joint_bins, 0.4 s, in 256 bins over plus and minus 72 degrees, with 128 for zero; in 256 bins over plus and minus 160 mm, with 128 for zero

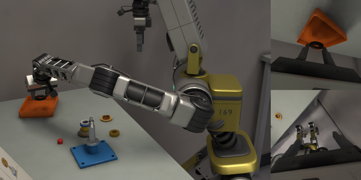R joints 1 136 47 109 -29 104 -132, 250 -220 230, 0 0 -100, 0 -100 0, 110. L joints 113 6 -117 48 140 -53 152, 638 -34 71, 33 -53 -79, 85 53 0, 44. Torso joints 222. Base. Camera 159 1212 607, 7 -92 -38, -100 -8 -1

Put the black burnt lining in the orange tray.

128 128 128 128 128 128 128 255 123 130 128 131 125 134 128 80 128 128 128 128
